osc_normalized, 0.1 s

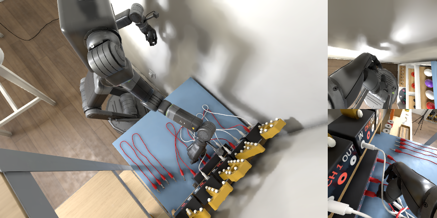R 307 -617 26, 34 -28 -90, -91 -34 -24, 9, tips 18 30 106, 18 63 108, 7 43 74, -10 40 66, -21 39 59. L 261 114 110, 3 -64 -77, -54 -66 53, 8, tips 18 -31 106, 18 -63 108, 7 -44 74, -10 -41 66, -21 -39 60. Base. Camera 77 -608 940, 13 33 -94, 95 -30 3

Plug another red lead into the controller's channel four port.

[-0.074, 0.022, 0.021, -0.009, 0.001, 0.036, 0.83, 0.000, 0.000, 0.000, 0.000, 0.000, 0.000, 0.000, 0.000, 0.000, 0.000, 0.000, 0.000, 0.000, 0.000, 0.000, 0.000, 0.000, 0.000, 0.000, 0.000, 0.000, 0.84, 0.000, 0.000, 0.000, 0.000, 0.000, 0.000, 0.000, 0.000, 0.000, 0.000, 0.000, 0.000, 0.000, 0.000, 0.000, 0.000, 0.000, 0.000]
